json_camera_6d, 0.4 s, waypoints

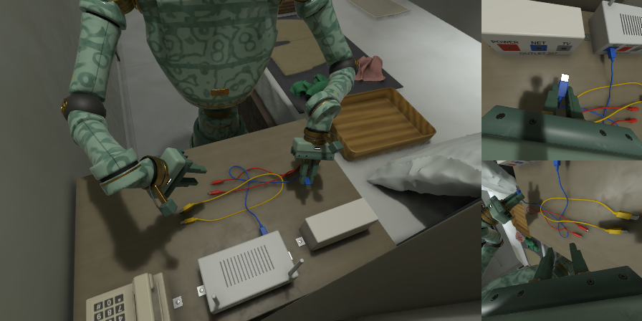R -111 38 621, 52 9 85, -59 76 28, 31. L 193 56 723, -10 92 38, -99 -5 -13, 15. Base. Camera 702, 2 -58 -82
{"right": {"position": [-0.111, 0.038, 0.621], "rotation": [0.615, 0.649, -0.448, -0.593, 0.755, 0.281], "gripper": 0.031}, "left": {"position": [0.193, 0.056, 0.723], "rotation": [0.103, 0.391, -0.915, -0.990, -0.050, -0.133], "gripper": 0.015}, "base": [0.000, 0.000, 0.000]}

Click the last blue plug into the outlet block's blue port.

{"right": {"position": [-0.111, 0.038, 0.621], "rotation": [0.614, 0.649, -0.449, -0.593, 0.755, 0.280], "gripper": 0.031}, "left": {"position": [0.257, 0.098, 0.735], "rotation": [0.331, 0.523, -0.786, -0.939, 0.266, -0.218], "gripper": 0.000}, "base": [0.000, 0.000, 0.000]}
